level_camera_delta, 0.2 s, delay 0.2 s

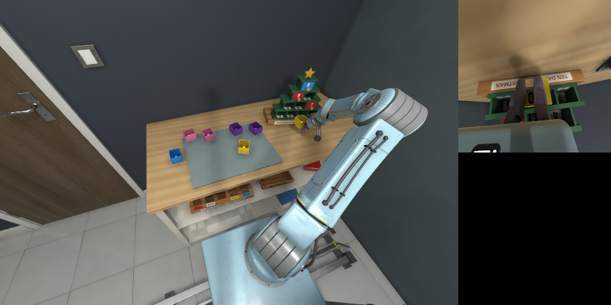R 414 552 671, -15 88 45, -97 -4 -24, 14. Base. Camera 626, 0 75 66, 100 0 0

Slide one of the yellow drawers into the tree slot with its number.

R521500528502522496486 B500500500
